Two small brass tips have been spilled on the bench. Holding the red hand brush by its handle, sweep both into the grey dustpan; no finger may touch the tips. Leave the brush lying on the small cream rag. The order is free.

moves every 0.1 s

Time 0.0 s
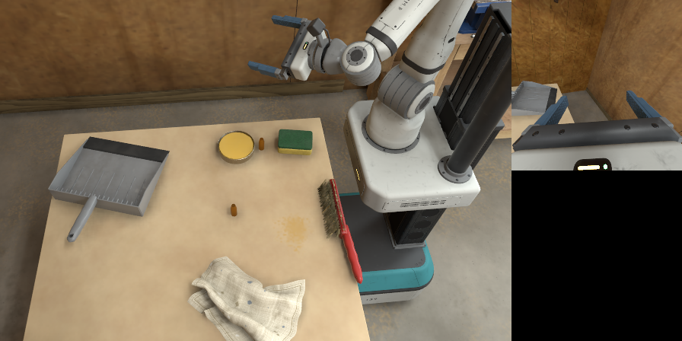C555 R504663449417519553544464582110e616612472

R500500500500500500497
R494503498498502498500
R486507494494505495491
R473514488487509492500
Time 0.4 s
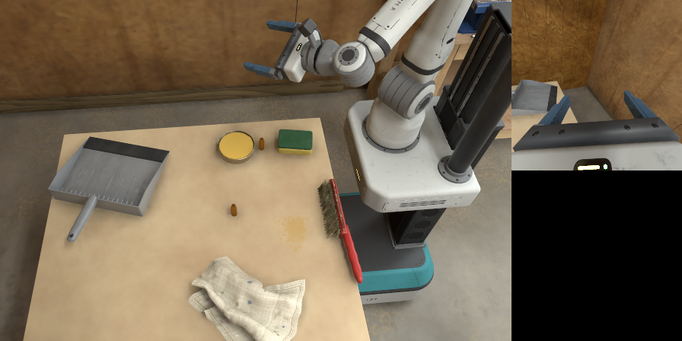C555 R500665447421526555546467582101e613611469

R461521483481513489494
R453525479476515488500
R450526476473516489493
R451526476471515491500
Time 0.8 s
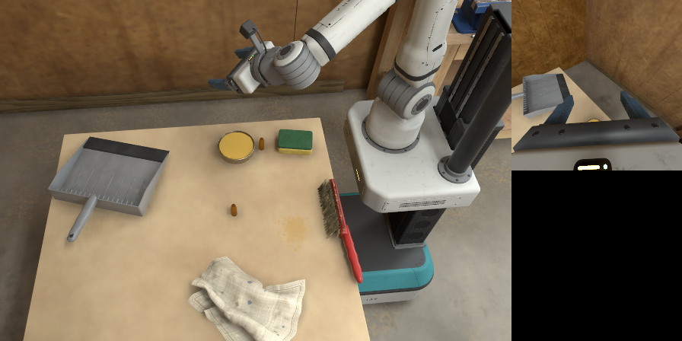C555 R480675438441558556561487578088e592609453

R451526475470514493493
R450526473469514495500
R448526472469513496494
R448526471469513497500
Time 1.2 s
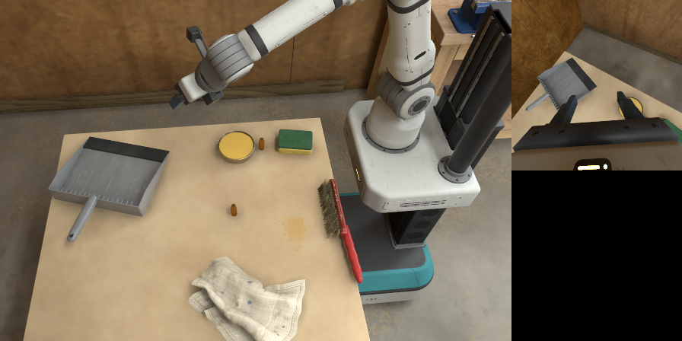C555 R459687427455583534575514564075e570613443

R448525471469512498493
R448525471469512499500
R448526471470511500496
R448527470470511500500
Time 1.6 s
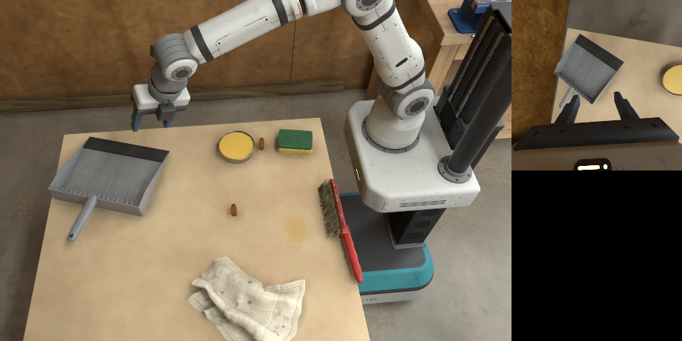C555 R437698415461592503585535539064e549623440

R449528470470512500500
R450529470470512500500
R451530470470512500500
R455532472472512500500
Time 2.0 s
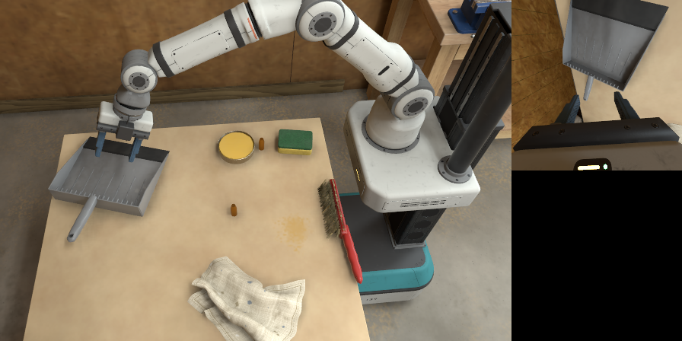C555 R416710402459587471590544506064e530637439

R460535473474513499500
R469532478478511498500
R480525484484508499500
R490514491491504500500
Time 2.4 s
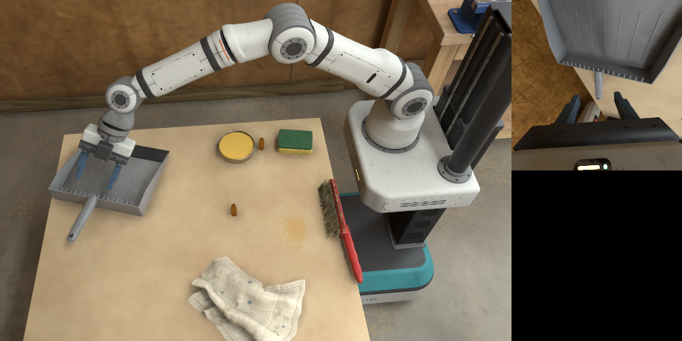C555 R404722394456577454590540482064e518651439

R498504496496502500500
hold
R501499500
hold
hold
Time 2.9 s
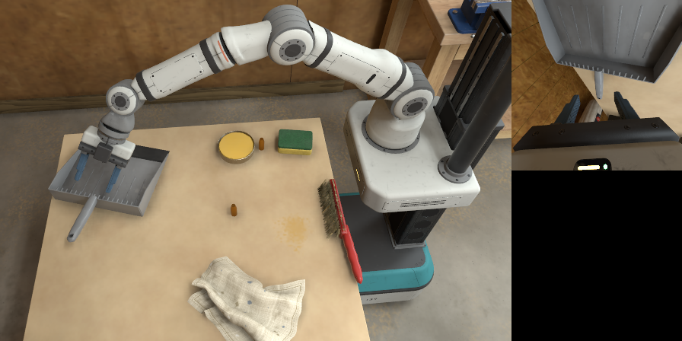C555 R404723394456576453590540480064e517652439

hold
R501499499
hold
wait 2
R497509497500500500497
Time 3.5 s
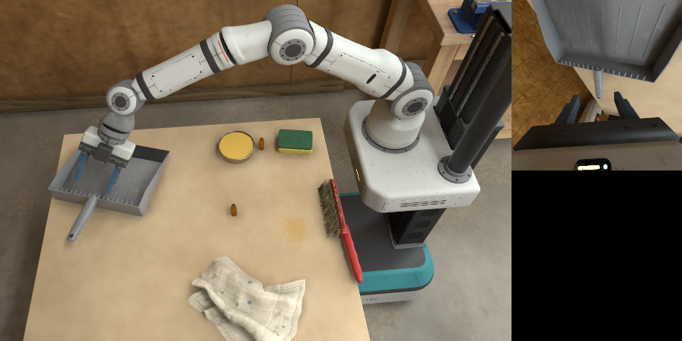C555 R404723393456577453590540480064e517652439

R493519493
R488529489500500500492
R486533487500500500489
R487530488
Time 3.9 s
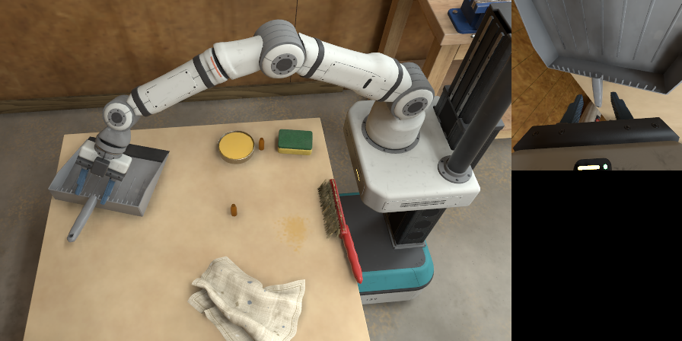C555 R400733389456577453590539480050e512661436

R489523489500500500496
R491516490
R493513492
R496508495
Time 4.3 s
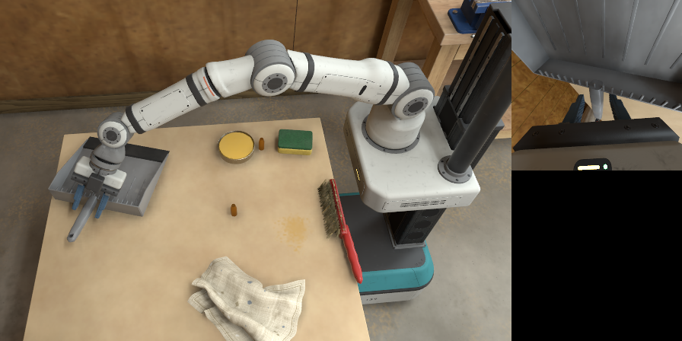C555 R395742385456577453590539480046e508670434

hold
hold
R500499500500500501460
R500500500500500500460
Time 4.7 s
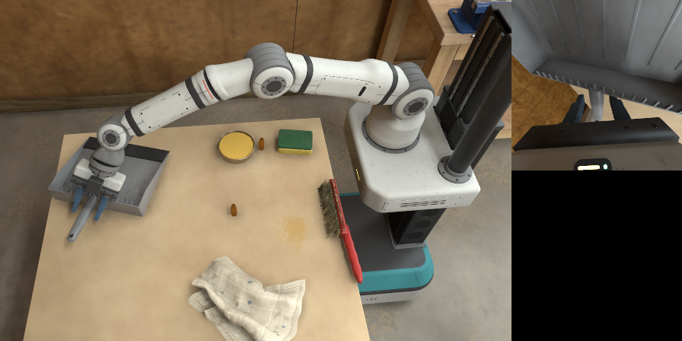C555 R395742385456577453590540480046e507671433

R500500500500500500460
hold
R500499501500500500464
hold
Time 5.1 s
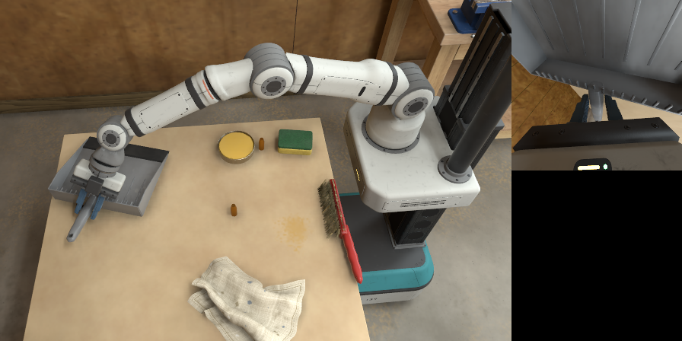C555 R395742385456577453590539480029e507671433

hold
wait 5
R500498500
hold
hold
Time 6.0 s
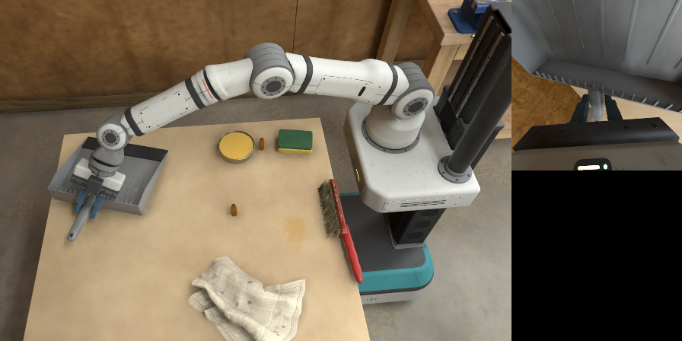C555 R395742385456577453590539480028e507671433

hold
R499496501501504501500
R497493502502508500500
R496493502502513500500
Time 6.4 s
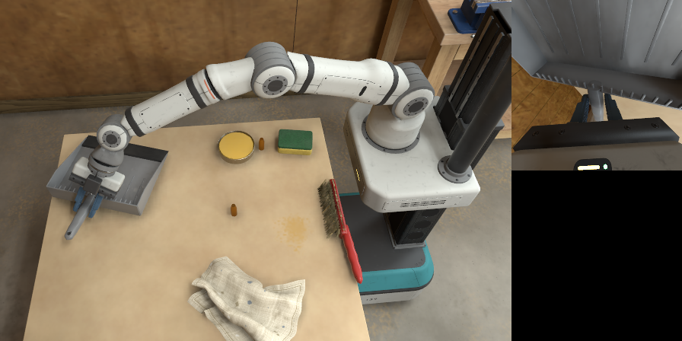C555 R394740385453578458588539474028e508670433

R494497504501517500500
R494498505500518500500
R495498506500518500500
R495499507501519501500
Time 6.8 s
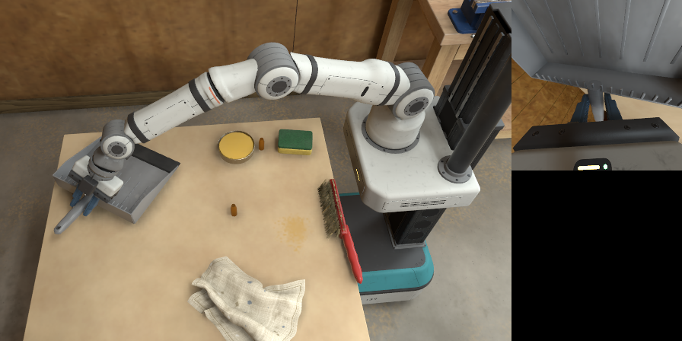C555 R391740388444578471578539452028e510668430

R496499508501519501500
R497499508501519500500
R498500509500519500500
R498500510500519500500
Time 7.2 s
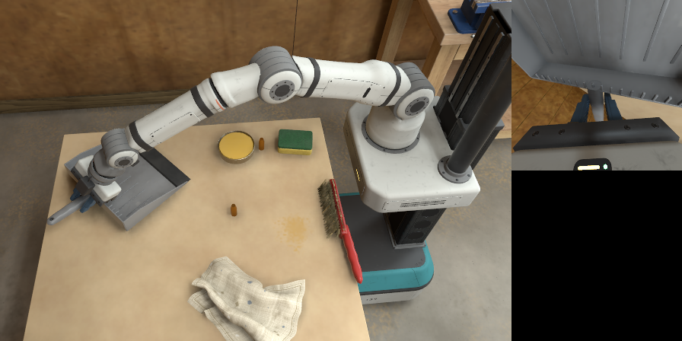C555 R390740391439578488563539432028e511668427

R499500511500519501500
R500499512501519501500
R501499512501519501500
R502498513501519501500
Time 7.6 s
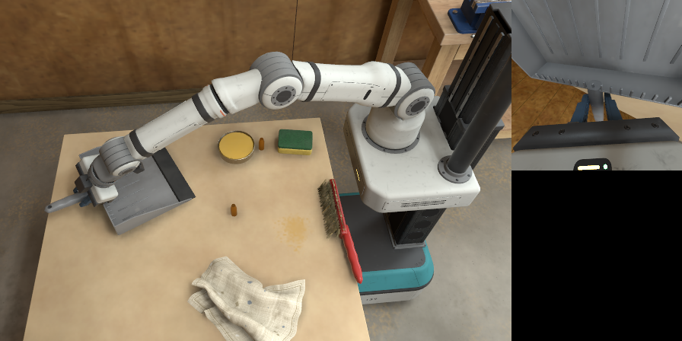C555 R390740395437578503545539420028e511669424

R503499514500519501500
R504499514500519501500
R505500514501519500500
R507500514501518500500
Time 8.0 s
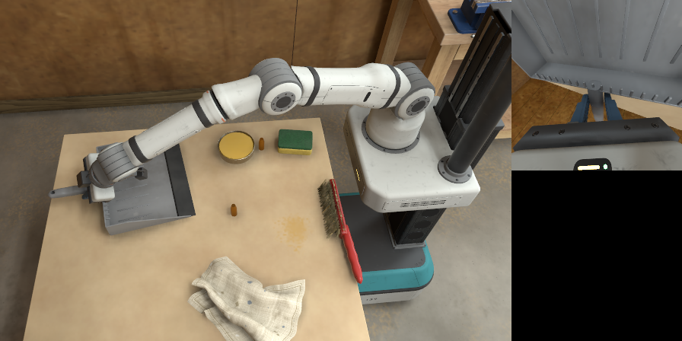C555 R392740402441578522518539410028e511672422

R508499515501518501500
R509499515501519501500
R509502514501518501500
R507505510501513501500
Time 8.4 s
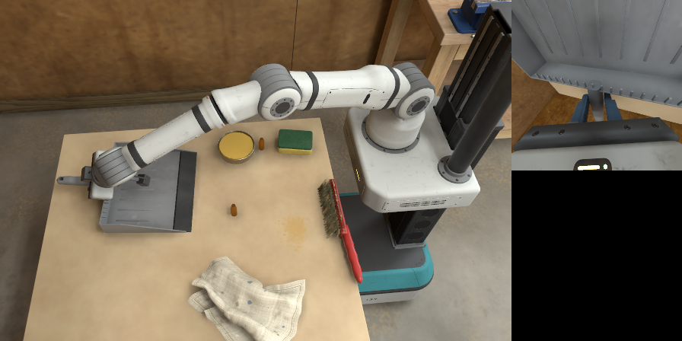C555 R396741408449578536495539408028e510675420

R505505507501508502500
R502503503501504502500
hold
R500501501
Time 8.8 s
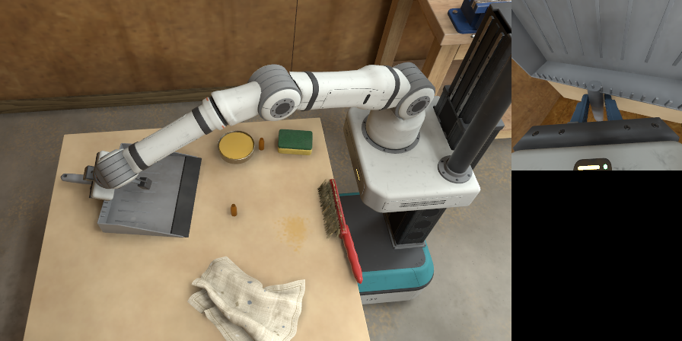C555 R396742409449577538490539408028e510675420

hold
hold
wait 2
R500500500502500500516
hold
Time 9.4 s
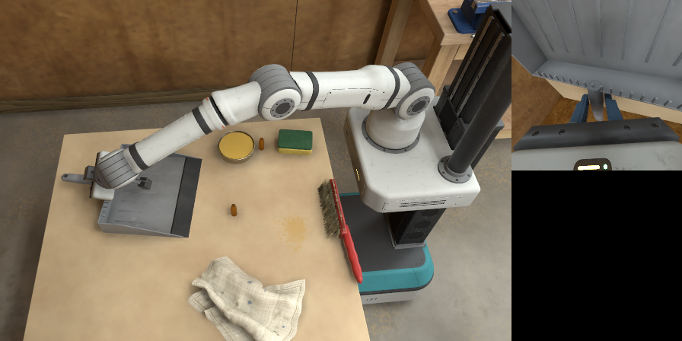C555 R396742409449577538490539408034e510675420

hold
hold
hold
hold
R503495498
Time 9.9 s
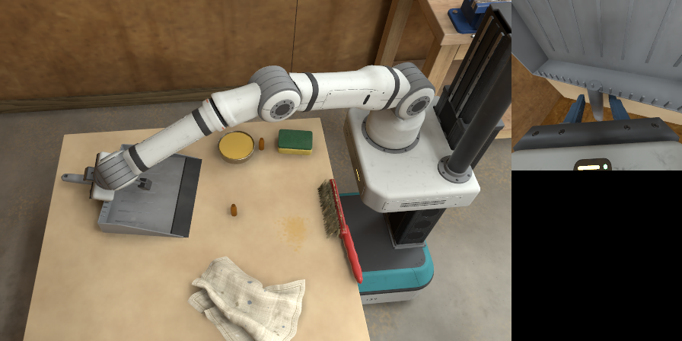C555 R396742409449576539489540409044e510675420

R507486495
R514475491500499500506
R522467488501498500500
R533464486503493501507
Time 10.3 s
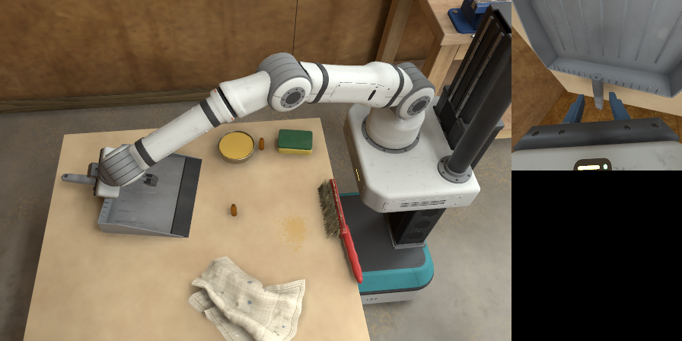C555 R403731405448576539492541409050e515666419

R545468487505487502500
R554474488505483502500
R558480488504481502500
R559486488503480501500
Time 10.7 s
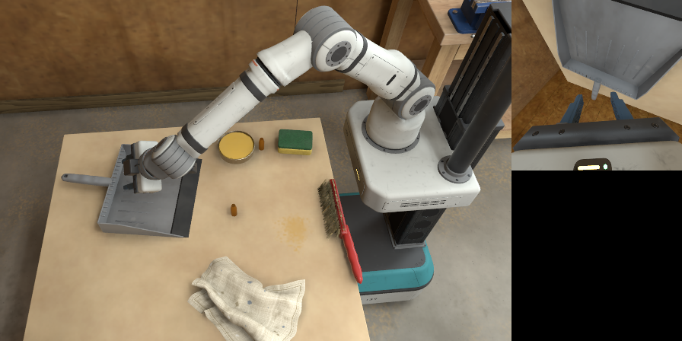C555 R423722400437571531510547412051e533640421

R560490487502479501500
R561492488500479500503
R562494487498479499500
R562495487497479499500
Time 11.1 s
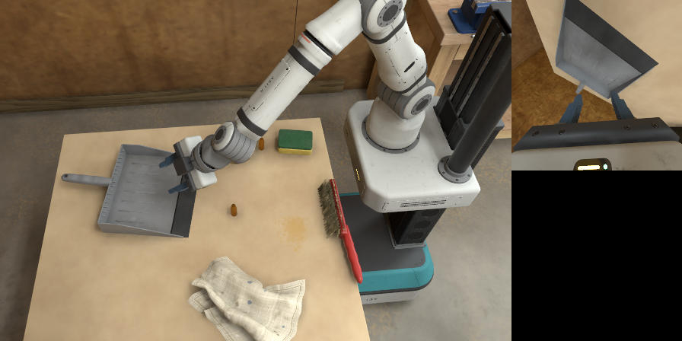C555 R451718394429570508538547421054e554623428

R562496486496478498500
R563498486496478497500
R563499486495478496500
R564500486495478495500
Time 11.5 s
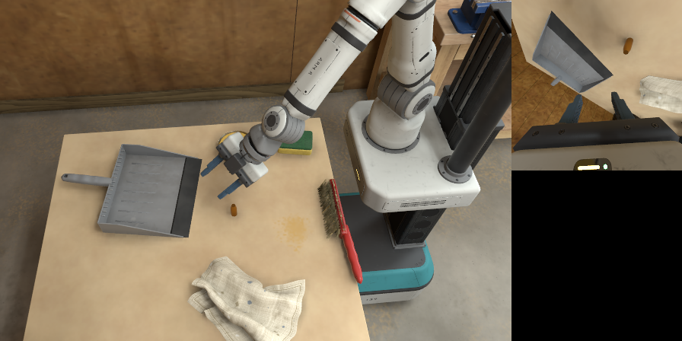C555 R475717389433572484561542432054e572614438

R564500486495478494500
R555501488495481494503
R539503491497487495500
R524504494498492497500
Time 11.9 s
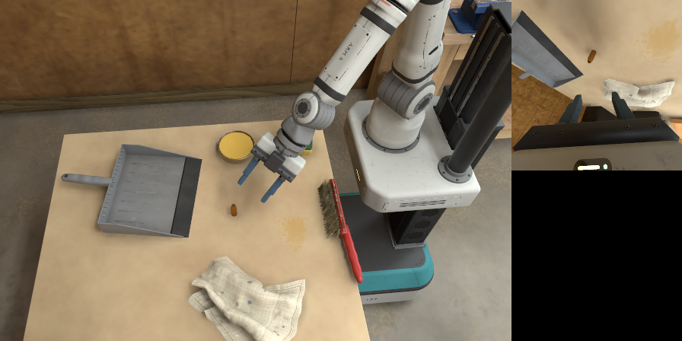C555 R498717384444575464579534448055e585610446

R513503495499495498500
R505501498
hold
hold
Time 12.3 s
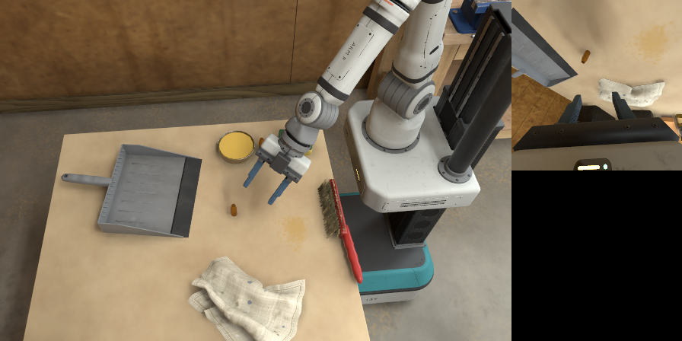C555 R501717383447575461582532452057e586610447

hold
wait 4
R499500500
hold
R500500500
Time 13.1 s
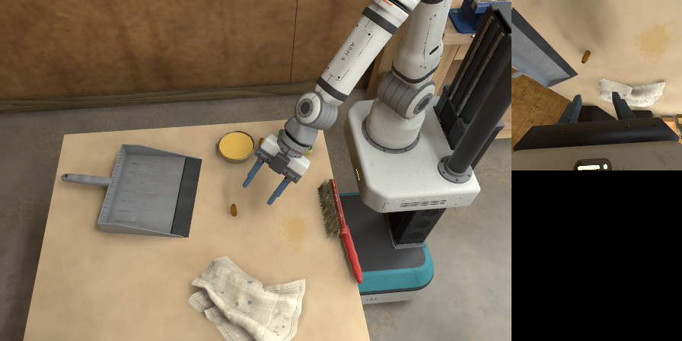C555 R501717383447575461582532452057e586610447

hold
hold
R504500497499498500500
R514500489498493499500
R528501480497487497500
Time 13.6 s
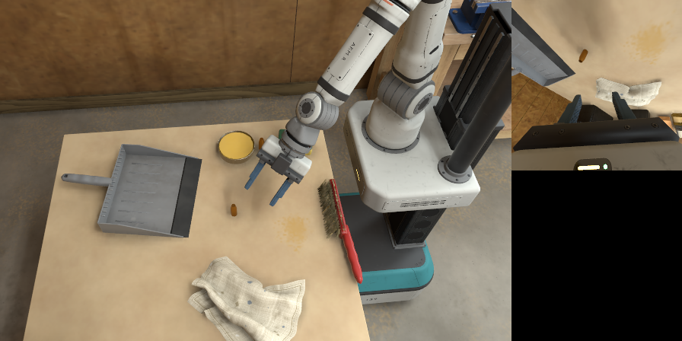C555 R502717382449575459583531453057e586610447

R544504474497481494500
R558507474498477491500
R569509480500474489500
R575511489502474487500
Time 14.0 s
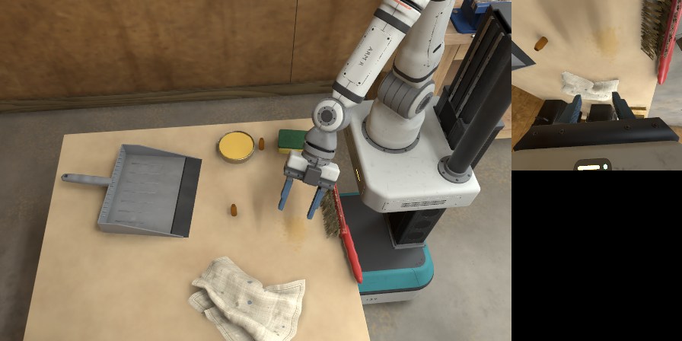C555 R526720371473578444596520482057e590609449

R572513499505476486500
R563512508507479487500
R548509511507484489500
R530506510505490493500
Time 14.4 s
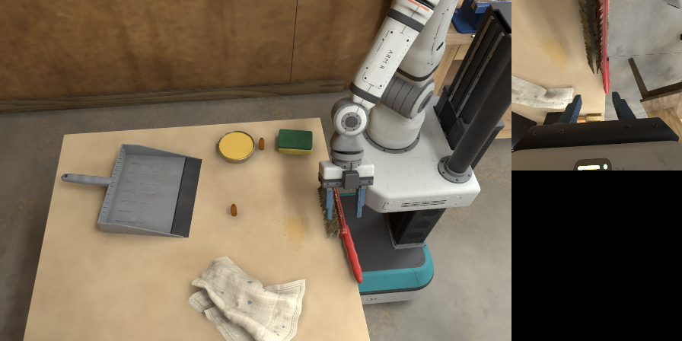C555 R552725373504585447599503512057e593609451

R513503505
hold
R501500500500499499500
R500500500
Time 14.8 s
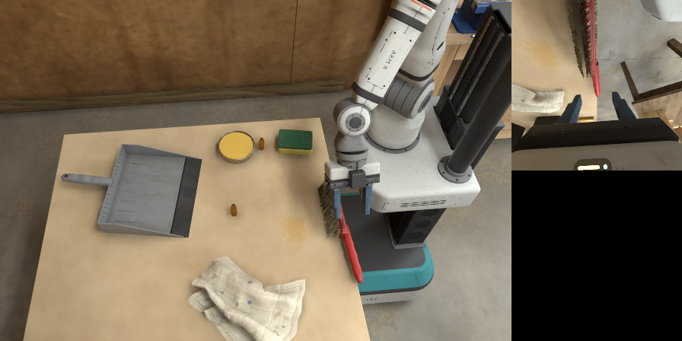C555 R555726374508586449599500516057e594609451

R500500500500500500497
R500505497
R501512492500500500495
R501521485
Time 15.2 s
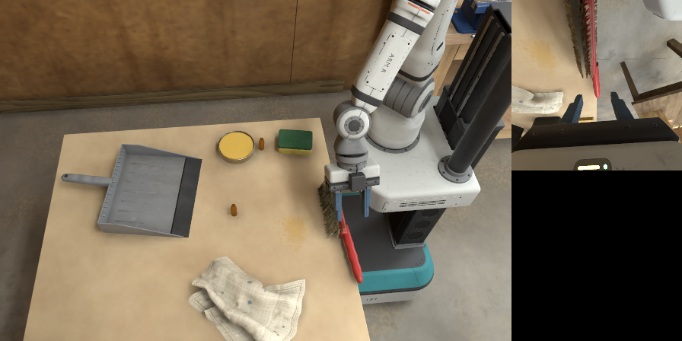C555 R555727373508586449599500516052e591609449

R502528480500501500497
R503531478
R502530479500501500497
R501525483
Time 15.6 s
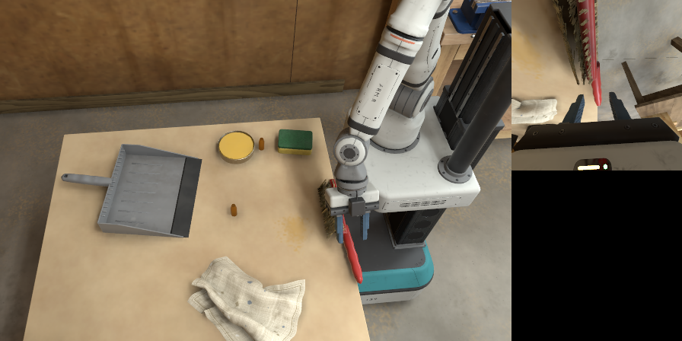C555 R556740364508586449599500515046e582612434

R502520487
R502515491
R501512493
R500507496
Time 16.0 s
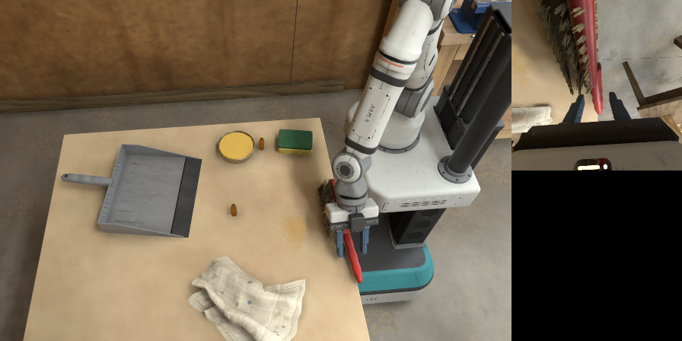C555 R557747359508586449599500515046e577616425

R500503498500500500497
R500500500500500500497
R500499500500500500460
R500499500500501500460
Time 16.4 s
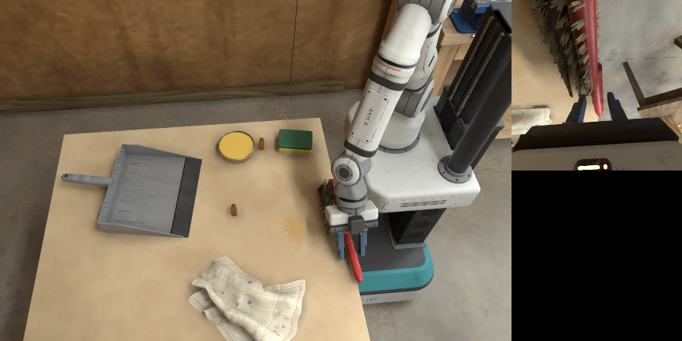C555 R557748359508586449599500515039e576616424

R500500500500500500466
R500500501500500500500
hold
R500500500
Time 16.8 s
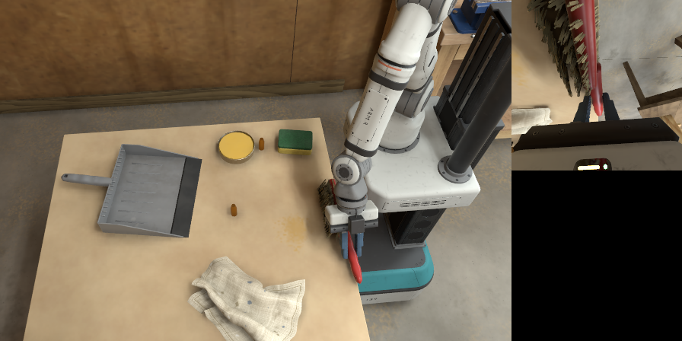C555 R557748359508586449599500515022e577616425

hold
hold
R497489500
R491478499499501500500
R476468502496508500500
